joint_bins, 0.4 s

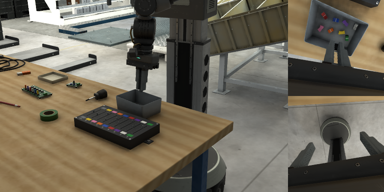R joints 136 16 -106 127 -59 34 -156, 375 -97 343, 0 0 -100, 0 -100 0, 110. L joints 94 13 -113 79 -65 2 150, 608 130 87, 12 -2 -99, -13 -99 0, 9. Torso joints 748. Camera 1668 761 533, -80 -47 -36, -50 87 -2

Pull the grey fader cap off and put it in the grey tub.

128 128 128 127 128 128 127 255 123 126 126 122 131 126 125 0 128
